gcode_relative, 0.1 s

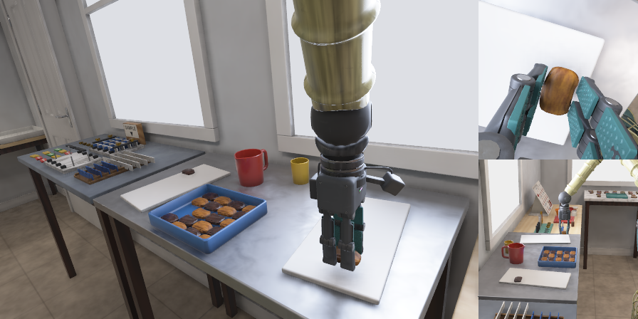R 608 -511 61, 1 1 -100, -99 -13 -1, 36. Base. Camera 193 -710 391, 67 67 -32, 68 -73 -12

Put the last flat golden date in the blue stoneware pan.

G91 G1 X-0.2 Y23.1 Z2.2 A0.1 B-0.2 C-0.4 S34.3
